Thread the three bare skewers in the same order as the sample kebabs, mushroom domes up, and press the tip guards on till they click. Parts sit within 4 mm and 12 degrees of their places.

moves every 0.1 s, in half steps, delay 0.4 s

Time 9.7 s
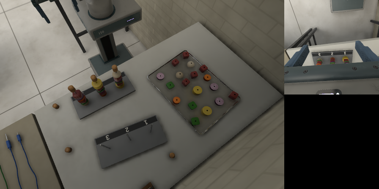C566 R419610382499600500586500551110e428527467

hold
B505500500
B518500500
B534500500
B546500500
B549500500
B543500499
B530500499
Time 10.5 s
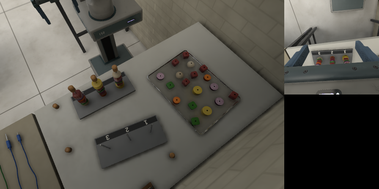C566 R421609378500600500586501551110e429527464

hold
hold
hold
hold
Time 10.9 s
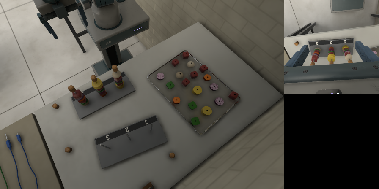C566 R432610361499600500586500551110e439527448

hold
hold
hold
R515498494498500499460
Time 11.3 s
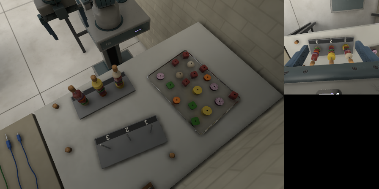C566 R432610360499600500586501551110e441527445

R535498487498500499460
R563498478497502498468
R585498467493502496500
R598498463491502495500
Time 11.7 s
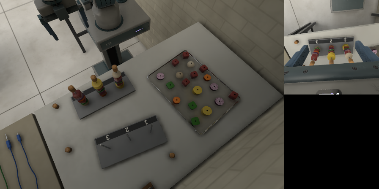C566 R432610360500600500586500551105e441527445

R601498462490504494500
R601498462489504491500
R601496462489504491500
R601496462486504492500
